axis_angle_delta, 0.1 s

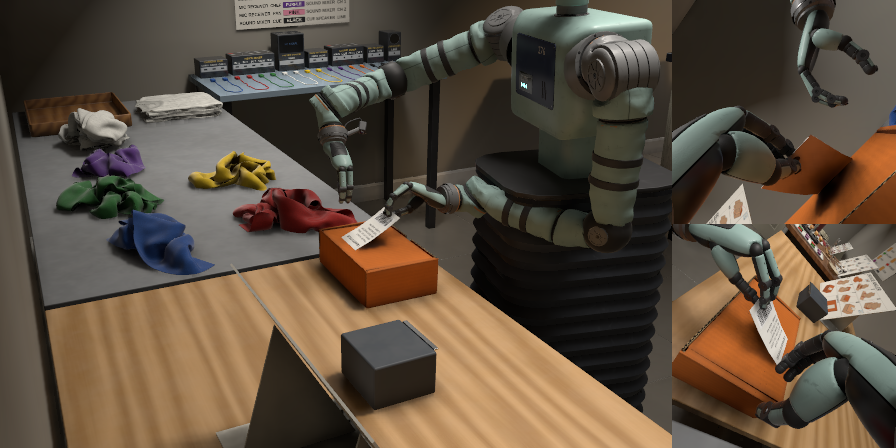R 482 -52 144, 2 1 -100, -1 100 1, 36, tips 13 15 105, 18 63 105, 4 63 105. L 401 45 128, 83 19 -53, -53 -6 -85, 0, tips 13 -36 104, 19 -44 105, 4 -45 104. Base. Camera 768 1468 686, -16 -92 -37, -98 18 -2

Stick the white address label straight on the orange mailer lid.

right position: 0.2 1.9 -0.3; rotation: 0.02 0.04 1.00 1.5; gripper: 3.5; thumb: 0.0 0.1 -0.1; index: 0.0 0.0 0.0; middle: 0.0 0.0 0.0
left position: 0.0 0.0 -1.5; rotation: -0.16 0.98 -0.12 0.1; thumb: 0.0 -1.4 -0.6; index: -0.2 1.0 -0.5; middle: 0.0 0.6 -0.3
base: 0.0 0.0 0.0
